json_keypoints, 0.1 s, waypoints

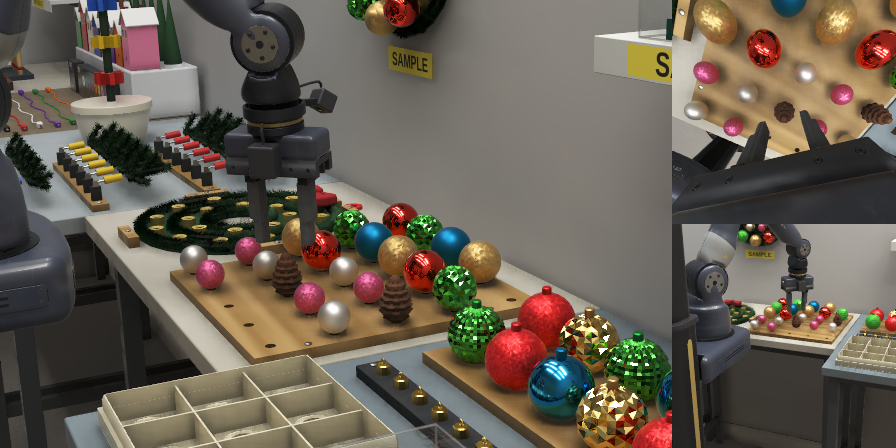R 394 -177 77, 5 4 -100, 70 -72 0, 47. Base. Camera -32 -1342 423, 37 89 -26, 92 -40 -4
{"arm": {"points": [387.8, -182.7, 196.6, 370.3, -153.5, 76.8, 416.9, -201.3, 77.0]}, "base": [0.0, 0.0, 0.000]}

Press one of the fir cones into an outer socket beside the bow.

{"arm": {"points": [387.2, -182.4, 150.7, 370.1, -152.7, 31.0, 415.9, -201.3, 31.0]}, "base": [0.7, 0.3, -0.001]}
